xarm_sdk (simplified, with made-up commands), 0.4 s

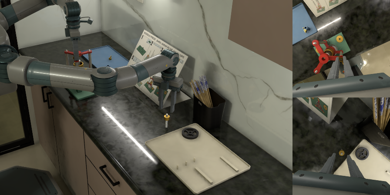R 696 -520 115, 0 1 -100, 50 -87 -1, 47. L 469 -8 224, 0 0 -100, -30 -95 0, 16. Base. Camera -241 -1807 1140, 46 72 -52, 85 -53 1
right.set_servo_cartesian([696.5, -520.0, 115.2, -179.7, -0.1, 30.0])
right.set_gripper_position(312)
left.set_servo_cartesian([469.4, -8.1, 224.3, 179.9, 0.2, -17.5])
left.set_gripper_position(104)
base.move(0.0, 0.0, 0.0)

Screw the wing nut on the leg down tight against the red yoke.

right.set_servo_cartesian([696.5, -519.9, 115.2, -179.7, -0.1, 30.0])
left.set_servo_cartesian([469.3, -8.3, 224.4, 179.9, 0.1, -13.0])
left.set_gripper_position(323)
base.move(0.0, 0.1, 0.0)
